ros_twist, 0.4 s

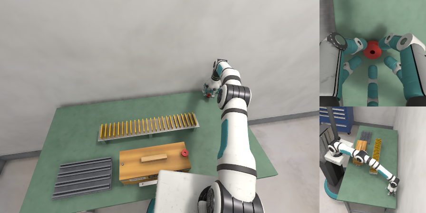R 794 -90 40, 0 0 -100, -87 49 0, 42, tips 0 -29 146, 27 -9 146, 17 24 147, -17 24 146, -27 -9 146. Base. Camera 19 195 826, 61 7 -79, 12 -99 0

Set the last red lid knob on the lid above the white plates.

twist: {linear: {x: 0.001, y: 0.001, z: -0.036}, angular: {x: 0.00, y: 0.00, z: 0.00}}
gripper: {position: 0.032}
thumb: {thumb_x: 0.000, thumb_y: 0.010, thumb_z: 0.000}
index: {index_x: -0.010, index_y: 0.005, index_z: 0.000}
middle: {middle_x: -0.011, middle_y: -0.013, middle_z: -0.003}
ring: {ring_x: 0.008, ring_y: -0.009, ring_z: 0.000}
little: {little_x: 0.010, little_y: 0.005, little_z: 0.000}
cmd_vel: {linear: {x: 0.000, y: 0.000}, angular: {z: 0.000}}
